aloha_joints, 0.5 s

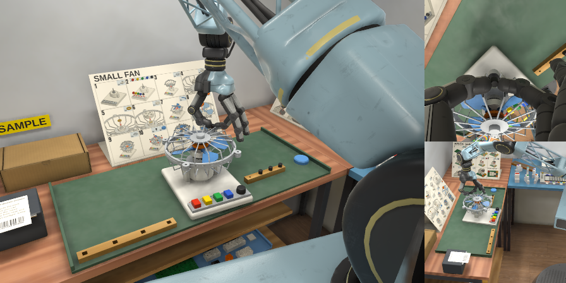R joints -20 58 -43 83 43 62 97, 807 -62 139, -10 5 -99, -64 -76 2, 7, tips 0 -18 157, 30 96 176, 0 13 159, -30 95 176. Torso joints 570. Camera -49 235 566, 84 -29 -46, -32 -95 1
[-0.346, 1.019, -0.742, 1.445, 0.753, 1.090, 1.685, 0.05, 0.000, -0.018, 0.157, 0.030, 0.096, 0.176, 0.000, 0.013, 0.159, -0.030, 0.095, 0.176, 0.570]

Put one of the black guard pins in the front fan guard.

[-0.347, 1.018, -0.743, 1.444, 0.752, 1.092, 1.687, 0.10, 0.000, -0.022, 0.156, 0.030, 0.096, 0.176, 0.000, 0.016, 0.158, -0.030, 0.096, 0.176, 0.570]
